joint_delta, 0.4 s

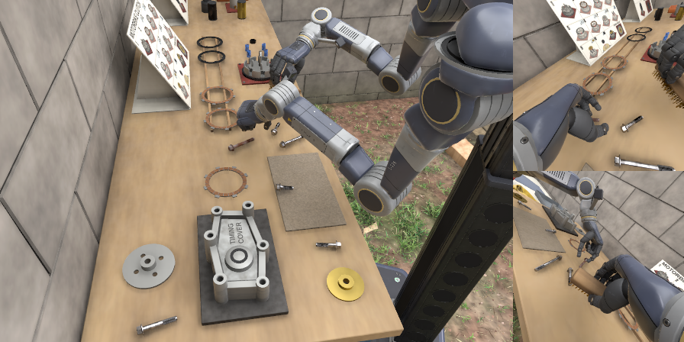R joints 69 30 -42 79 83 -97 -81, 448 -290 102, 18 39 -90, 38 82 43, 26, tips 15 24 125, 22 66 126, 5 65 126, -12 65 121, -27 62 110. L joints -49 22 21 84 5 -61 23, 483 -123 62, -10 -44 -89, -98 21 0, 17, tips 15 -24 125, 15 -69 125, 6 -43 73, -10 -41 63, -21 -39 58. Torso joints 673. Base. Camera 239 748 718, 20 -70 -68, -96 -28 1

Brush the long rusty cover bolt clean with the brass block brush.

R502500502503500500504485t501531489i499483494m500491497r500495499 L629571533417663405187499t500501500i500501500m500499501r500501502l501499501 T499 B500500500
